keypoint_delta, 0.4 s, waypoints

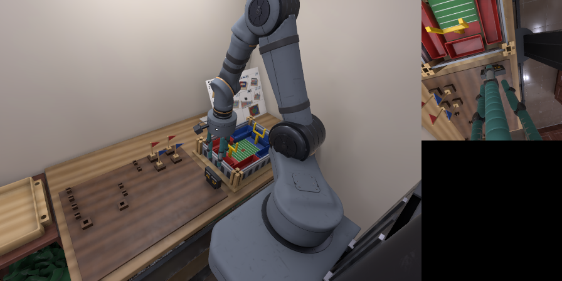R 65 565 594, 1 100 0, 92 -1 -38, 50. Base. Camera 719, 4 63 78, 100 -6 0

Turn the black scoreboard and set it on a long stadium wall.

R482537480499500497499501497 B500500500
